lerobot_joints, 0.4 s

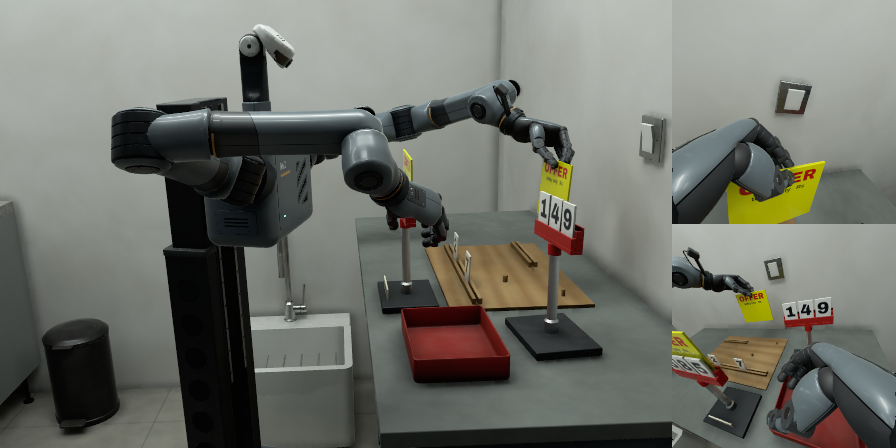R joints 70 118 -63 120 153 -56 8, 447 -274 1086, -32 64 -70, 94 31 -15, 40, tips 17 18 124, 26 75 125, 6 75 124, -15 75 121. L joints 78 61 -56 85 -106 48 -99, 705 56 1142, 27 -69 -67, -94 -34 -3, 0, tips 17 -39 123, 24 -54 124, 6 -53 124, -13 -52 121. Torso joints 606. Base. Camera 640 -1351 1384, -28 92 -26, 96 28 -5
{"right_j1.pos": 69.7, "right_j2.pos": 117.9, "right_j3.pos": -63.5, "right_j4.pos": 119.7, "right_j5.pos": 153.1, "right_j6.pos": -56.2, "right_j7.pos": 7.6, "right_grip.pos": 42, "right_thumb_x.pos": 16.8, "right_thumb_y.pos": 18.5, "right_thumb_z.pos": 123.9, "right_index_x.pos": 26.1, "right_index_y.pos": 75.1, "right_index_z.pos": 124.8, "right_middle_x.pos": 5.6, "right_middle_y.pos": 75.0, "right_middle_z.pos": 124.4, "right_ring_x.pos": -15.1, "right_ring_y.pos": 75.4, "right_ring_z.pos": 121.2, "left_j1.pos": 78.2, "left_j2.pos": 61.5, "left_j3.pos": -55.5, "left_j4.pos": 84.8, "left_j5.pos": -106.2, "left_j6.pos": 48.2, "left_j7.pos": -98.9, "left_grip.pos": 0, "left_thumb_x.pos": 16.8, "left_thumb_y.pos": -38.7, "left_thumb_z.pos": 122.5, "left_index_x.pos": 24.1, "left_index_y.pos": -54.1, "left_index_z.pos": 124.2, "left_middle_x.pos": 5.6, "left_middle_y.pos": -52.7, "left_middle_z.pos": 124.1, "left_ring_x.pos": -13.0, "left_ring_y.pos": -51.5, "left_ring_z.pos": 120.6, "t1.pos": 605.8, "forward.pos": 0.0, "left.pos": 0.0, "turn_left.pos": 0.0}

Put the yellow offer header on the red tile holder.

{"right_j1.pos": 69.7, "right_j2.pos": 117.9, "right_j3.pos": -63.5, "right_j4.pos": 119.7, "right_j5.pos": 153.2, "right_j6.pos": -56.2, "right_j7.pos": 7.5, "right_grip.pos": 41, "right_thumb_x.pos": 16.8, "right_thumb_y.pos": 19.0, "right_thumb_z.pos": 123.4, "right_index_x.pos": 25.8, "right_index_y.pos": 74.3, "right_index_z.pos": 124.8, "right_middle_x.pos": 5.6, "right_middle_y.pos": 74.3, "right_middle_z.pos": 124.3, "right_ring_x.pos": -14.7, "right_ring_y.pos": 74.6, "right_ring_z.pos": 121.1, "left_j1.pos": 90.5, "left_j2.pos": 46.1, "left_j3.pos": -58.4, "left_j4.pos": 75.4, "left_j5.pos": -115.4, "left_j6.pos": 56.3, "left_j7.pos": -88.4, "left_grip.pos": 0, "left_thumb_x.pos": 18.8, "left_thumb_y.pos": -60.7, "left_thumb_z.pos": 113.5, "left_index_x.pos": 23.1, "left_index_y.pos": -40.7, "left_index_z.pos": 118.5, "left_middle_x.pos": 5.6, "left_middle_y.pos": -45.2, "left_middle_z.pos": 120.1, "left_ring_x.pos": -13.0, "left_ring_y.pos": -49.1, "left_ring_z.pos": 119.6, "t1.pos": 605.8, "forward.pos": 0.0, "left.pos": 0.0, "turn_left.pos": 0.0}
